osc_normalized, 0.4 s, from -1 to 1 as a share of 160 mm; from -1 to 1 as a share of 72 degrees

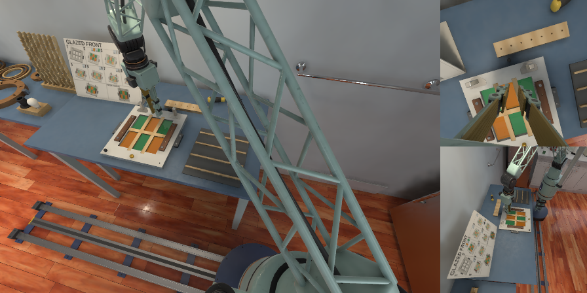R 606 691 951, -1 -1 -100, -41 -91 1, 27. Base. Camera 49 227 1582, 55 14 -82, 24 -97 0

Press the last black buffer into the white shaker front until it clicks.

[0.501, -0.060, -0.062, -0.002, 0.002, 0.297, 0.70, 0.000, 0.000, 0.000]
